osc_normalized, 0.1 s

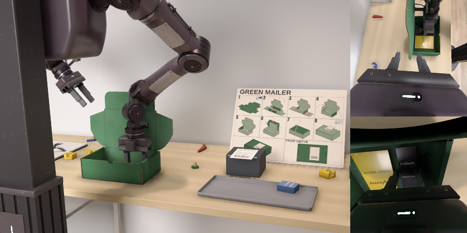R 357 -76 25, 0 0 -100, 2 -100 0, 55. L 431 163 253, 12 -62 -78, -99 -2 -14, 45. Base. Camera -894 -745 492, 91 37 -19, 37 -93 -3

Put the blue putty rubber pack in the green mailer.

[-0.001, 0.011, 0.103, 0.000, 0.000, 0.000, 0.00, 0.000, 0.000, 0.000, 0.000, 0.000, 0.000, 0.18, 0.000, 0.000, 0.000]
